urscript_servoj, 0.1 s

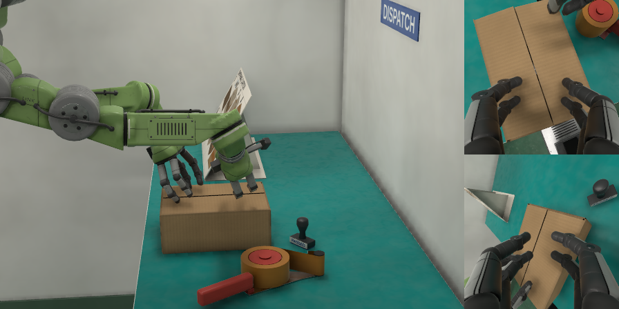R joints -2 4 54 28 70 -90 96, 603 -15 172, 18 68 -71, 31 -73 -61, 32, tips 18 -25 147, 18 23 147, -18 23 147, -18 -23 147. L joints -17 -34 59 72 27 -83 107, 484 60 131, 40 -18 -90, -40 -92 0, 63, tips 19 40 147, 18 -39 147, -18 -45 147, -18 43 147. Torso joints 830. Base. Camera 395 -1540 765, 12 94 -32, 99 -13 -2
servoj([-0.0272, 0.0737, 0.9410, 0.4831, 1.2277, -1.5648, 1.6826]) # right
rq_move(190) # right
set_thumb([0.018, -0.025, 0.147]) # right
set_index([0.018, 0.023, 0.147]) # right
set_middle([-0.018, 0.023, 0.147]) # right
set_ring([-0.018, -0.023, 0.147]) # right
servoj([-0.2996, -0.5950, 1.0267, 1.2481, 0.4705, -1.4522, 1.8683]) # left
rq_move(127) # left
set_thumb([0.019, 0.040, 0.147]) # left
set_index([0.018, -0.039, 0.147]) # left
set_middle([-0.018, -0.045, 0.147]) # left
set_ring([-0.018, 0.043, 0.147]) # left
set_torso([0.830])
set_base([0.000, 0.000, 0.0000])

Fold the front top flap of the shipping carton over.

servoj([-0.0237, 0.1200, 0.8953, 0.5055, 1.1867, -1.6404, 1.4479]) # right
rq_move(145) # right
set_thumb([0.018, -0.035, 0.146]) # right
set_index([0.018, 0.035, 0.147]) # right
set_middle([-0.018, 0.035, 0.146]) # right
set_ring([-0.018, -0.036, 0.146]) # right
servoj([-0.2955, -0.5814, 1.0055, 1.2318, 0.4641, -1.4250, 1.8528]) # left
set_middle([-0.018, -0.046, 0.148]) # left
set_ring([-0.018, 0.045, 0.148]) # left
